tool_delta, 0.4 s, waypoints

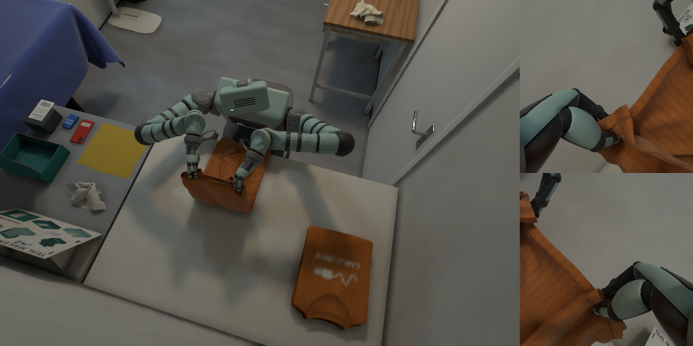R -238 1035 466, -5 83 -55, -8 -55 -83, 0, tips 12 30 105, 18 41 105, 3 42 107. L -75 1033 417, -26 84 -48, 40 55 74, 0, tips 12 -28 105, 19 -41 105, 2 -39 105. Base. Camera 1315, 1 91 42, 100 -1 0

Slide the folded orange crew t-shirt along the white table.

R503496478499500500500t503528488i497483492m501489493 L503504478502500500500t504472489i496518490m502508496 B500500500
